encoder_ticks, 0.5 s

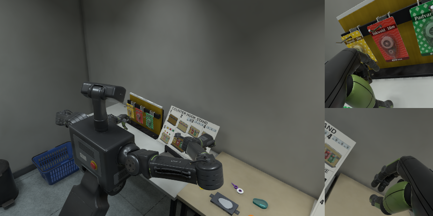R joints -16 109 9 137 -157 54 -84, 470 -323 1058, 49 -6 -87, 86 -11 50, 11, tips 15 34 124, 24 60 126, 6 60 125, -10 40 66, -21 39 60. L joints 17 69 -38 117 0 -52 96, 511 363 881, 49 -6 -87, -80 -42 -42, 42, tips 14 -8 124, 15 -87 126, 6 -44 74, -10 -41 66, -22 -39 59. Torso joints 409. Base. Camera -482 -736 1829, 69 54 -47, 64 -77 5
1869,3289,2155,3611,265,2657,1094,11,15,34,124,24,60,126,6,60,125,-10,40,66,-21,39,60,2237,2838,1613,3381,2045,1454,3143,42,14,-8,124,15,-87,126,6,-44,74,-10,-41,66,-22,-39,59,409,0,0,2048

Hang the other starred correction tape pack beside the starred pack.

1869,3289,2155,3611,266,2657,1094,12,15,34,124,24,61,126,6,60,125,-10,40,66,-21,39,59,2309,2921,1508,3401,2210,1531,2783,43,15,-8,124,15,-87,126,6,-44,74,-10,-41,66,-21,-39,59,409,0,0,2048
